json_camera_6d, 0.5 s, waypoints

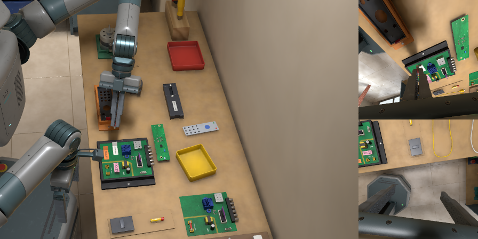R -307 217 1471, -10 67 73, -11 73 -68, 128. L -213 10 1775, -15 94 30, 98 17 -4, 5. Camera 2207, 10 -67 -73
{"right": {"position": [-0.307, 0.217, 1.471], "rotation": [0.989, 0.145, 0.000, -0.106, 0.727, -0.679], "gripper": 0.128}, "left": {"position": [-0.213, 0.010, 1.775], "rotation": [0.087, -0.293, 0.952, 0.985, 0.168, -0.038], "gripper": 0.005}}

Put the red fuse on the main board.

{"right": {"position": [-0.307, 0.217, 1.471], "rotation": [0.990, 0.144, -0.001, -0.106, 0.727, -0.678], "gripper": 0.128}, "left": {"position": [-0.227, 0.118, 1.695], "rotation": [-0.184, -0.277, 0.943, 0.983, -0.051, 0.177], "gripper": 0.000}}
